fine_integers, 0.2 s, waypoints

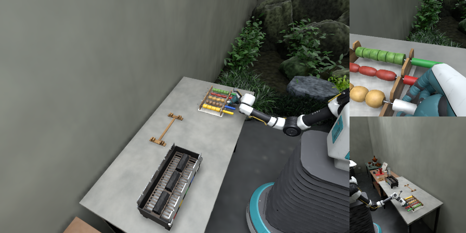R 626 -371 36, 62 -1 -79, -2 -100 -1, 5, tips 15 32 124, 16 59 125, 6 44 69, -9 40 60, -20 39 55. Base. Camera 448 827 1030, 35 -63 -69, -90 -43 -6
62550,-37144,3619,29690,-348,10239,464,1499,3169,12415,1571,5902,12527,639,4364,6876,-941,3965,6038,-2015,3913,5522,0,0,0

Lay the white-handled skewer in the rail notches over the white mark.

62647,-37068,8862,29681,-234,10158,0,1630,4422,12066,1703,4965,12217,630,4350,6876,-959,3970,6023,-1885,3737,5675,13,13,5
